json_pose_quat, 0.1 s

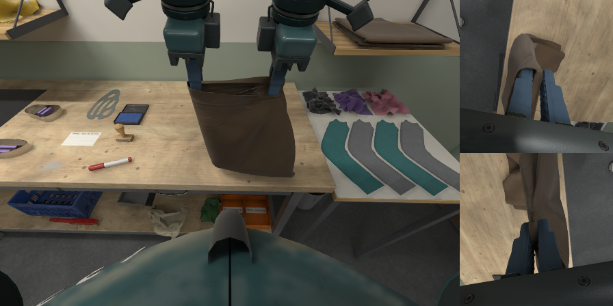R 447 -85 995, 19 3 -98, -98 -1 -19, 7. L 445 63 1003, 19 4 -98, 98 -1 19, 10. Base. Head 0 49. Camera 108 0 1184, 66 0 -75, 0 -100 0
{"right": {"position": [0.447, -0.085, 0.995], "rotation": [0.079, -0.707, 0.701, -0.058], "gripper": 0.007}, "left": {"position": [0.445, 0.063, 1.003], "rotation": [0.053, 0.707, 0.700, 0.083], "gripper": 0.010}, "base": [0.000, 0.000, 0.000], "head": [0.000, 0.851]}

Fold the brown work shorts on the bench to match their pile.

{"right": {"position": [0.456, -0.084, 1.027], "rotation": [0.095, -0.705, 0.699, -0.069], "gripper": 0.006}, "left": {"position": [0.454, 0.063, 1.036], "rotation": [0.061, 0.706, 0.698, 0.103], "gripper": 0.006}, "head": [0.002, 0.851]}
